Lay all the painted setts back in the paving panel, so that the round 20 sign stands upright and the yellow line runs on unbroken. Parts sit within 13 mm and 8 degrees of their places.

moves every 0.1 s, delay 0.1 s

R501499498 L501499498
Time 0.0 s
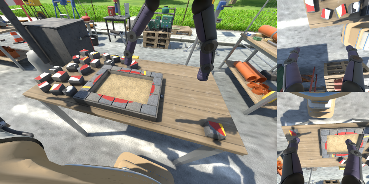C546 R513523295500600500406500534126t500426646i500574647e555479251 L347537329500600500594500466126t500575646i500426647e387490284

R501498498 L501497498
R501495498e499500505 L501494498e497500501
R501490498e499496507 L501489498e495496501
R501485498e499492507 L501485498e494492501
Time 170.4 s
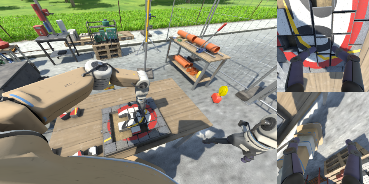C546 R596619277500600500588500453126t500426646i500574647e631525245 L506649344500600500470500595044t500533646i500473646e462553326

L498477500t500518500i500477500
L499482499
L498490498t500504500
Li500497500
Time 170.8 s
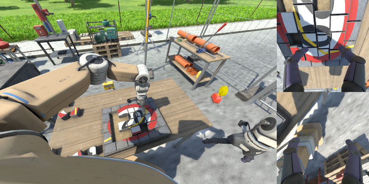C546 R596619277500600500588500453126t500426646i500574647e631525245 L506640344500600501470499595088t500554646i500449647e459547328

hold
hold
B500501500
B497507493
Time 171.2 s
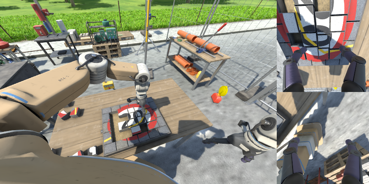C546 R596619277500600500588500453126t500426646i500574647e631525245 L505639344500600501469500595092t500555646i500446647e459547328

B492518481
B486530468
B482540458
B480547451
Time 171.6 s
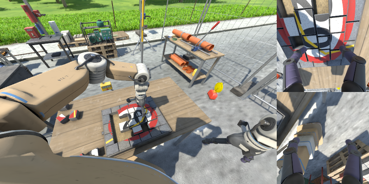C547 R595619277500600500588500453126t500426646i500574647e632525248 L504639344500600500469500595092t500555646i500446647e458547327

B480548450
B481546452
L502499500 B483541458
B487531468
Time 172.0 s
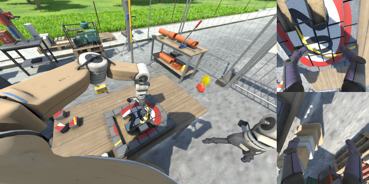C546 R597618277500600500588500453126t500426646i500574647e634525248 L506639344500600500470500595092t500555646i500446647e461547328

B492518481
hold
hold
hold
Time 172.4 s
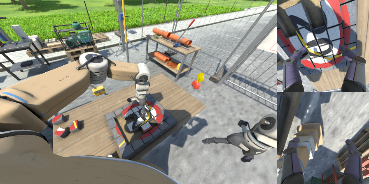C546 R597618277500600500588500453126t500426646i500574647e632525245 L506639345500600500470500595092t500555646i500446647e461547328

hold
hold
hold
hold
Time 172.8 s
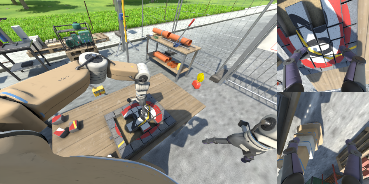C546 R596619277500600500588500453126t500426646i500574647e631525245 L505639344500600501469500595092t500555646i500446647e459547328

hold
hold
hold
L488498498500496500500
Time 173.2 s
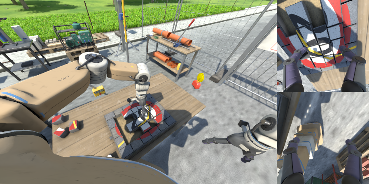C546 R596619277500600500588500453126t500426646i500574647e631525245 L505639344500600500470500595092t500555646i500446647e459547328

L476498498500491500500
L461498497500484499500
L449498496500478499500
L441498496499472500500e445497505
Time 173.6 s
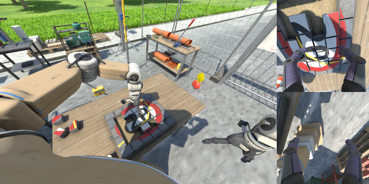C546 R596619277500600500588500453126t500426646i500574647e631525245 L493639344501600501453499588092t500555646i500446647e449547330

L437499496499467500500e443495500
L437499495499464500500e443497495
L437499495499462500500
L437499496499460500500
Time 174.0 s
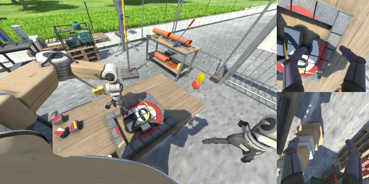C546 R596619277500600500588500453126t500426646i500574647e632525245 L467639342501600501416500555092t500555646i500446647e423546330

L435499496499458501500
L435499495499457501500
L436499496500455500500
L435499495500454500500
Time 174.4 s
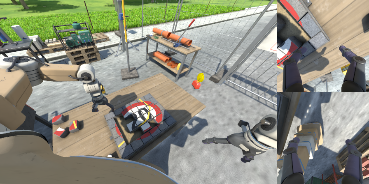C546 R597619277500600500588500453126t500426646i500574647e632525245 L439639340500600500400500494092t500555646i500446647e399546321

L436499495500455501500
L436499495500454501500
L437498496500455500500
L437498496500457500500
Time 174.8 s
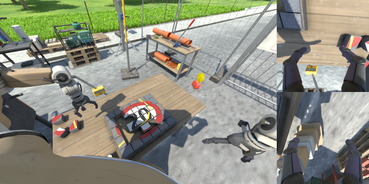C546 R597618277500600500588500453126t500426646i500574647e632525245 L412639339500600500427500432092t500555646i500446647e381544306

L436498496500457500500
L438499495500460501500
L438499495500461501500
L437500495500463501500
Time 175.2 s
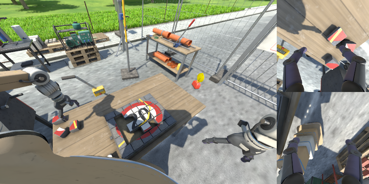C546 R597618277500600500588500453126t500426646i500574647e632525245 L384639337500600500481500402092t500555646i500446647e372542294

L437502496501465501500
L441507495501470501500
L449512496500475500500
L463514497500482501500
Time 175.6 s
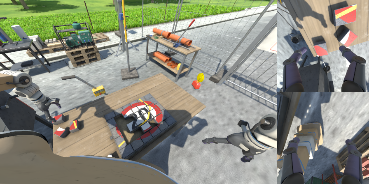C546 R597618277500600500588500453126t500426646i500574647e632525245 L358642336501600500531500405092t500555646i500446647e371542291

L479514498501489501500
L491508498501495501500
hold
L500498498500500501500
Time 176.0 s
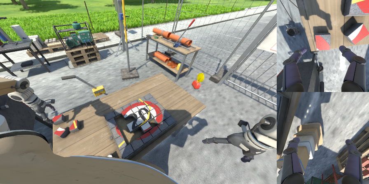C546 R597618277500600500588500453126t500426646i500574647e632525245 L350647335501600500544500410092t500555646i500446647e374546295

hold
hold
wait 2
L502498499
L504498499
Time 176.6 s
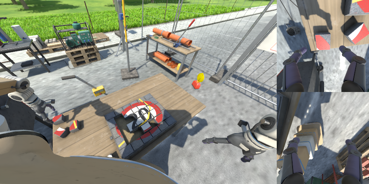C546 R597618277500600500588500453126t500426646i500574647e632525245 L350647335500600500544500410092t500555646i500446647e374546295

hold
hold
hold
L501507498t500486500i500511500
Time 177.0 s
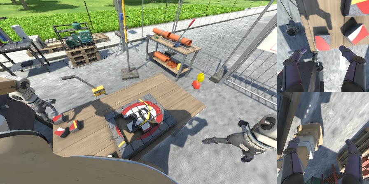C546 R597618277500600500588500453126t500426646i500574647e632525245 L351647335500600500544500410092t500555646i500446647e374546295

L501517498
L501520499500499500500i500511500
L501519499i500511500
L501515499t500498500i500512500
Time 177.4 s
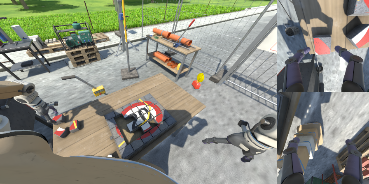C546 R597618277500600500588500453126t500426646i500574647e632525245 L351655335500600500545499411068t500541646i500457647e376550298

L501510498t500497500i500510500
L501504499t500491500i500505500
Lt500495500i500501500
Lt500495500
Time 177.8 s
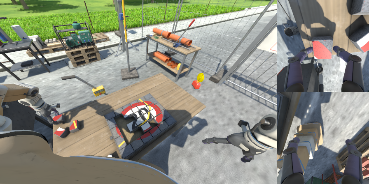C546 R597618277500600500588500453126t500426646i500574647e632525245 L351659335500600500545500411053t500535646i500466647e378554299

Lt500495499i500509498
Lt500485496i500525493
Lt500476492i500538486
hold
Lt500478493i500534488
Lt500481495i500530491
Lt500483496i500528492
L501497498t500484496i500526493
Lt500485496i500525493
L500497498i500524494
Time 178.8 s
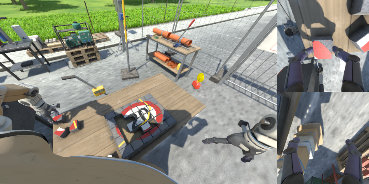C546 R597618277500600500588500453126t500426646i500574647e632525245 L351659335500600500545500411048t500532646i500468646e378553299

Lt500486497i500523494
hold
hold
L501487498i500522494
L501475498501501500500
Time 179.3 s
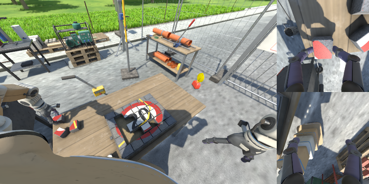C546 R597618277500600500588500453126t500426646i500574647e632525245 L351659335500600500545500411048t500533646i500468647e378553299

L502462498501502500500
L506455498500506500500
L522458499500516500500
L541465499500526500500t500486497i500521495
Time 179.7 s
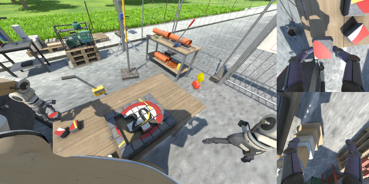C546 R597618277500600500588500453126t500426646i500574647e633525245 L352645335500600501541501409048t500533646i500468647e373544293

L555478499499535500500
L561490499499542500500
L564496499499546499500
L561497498499546499500
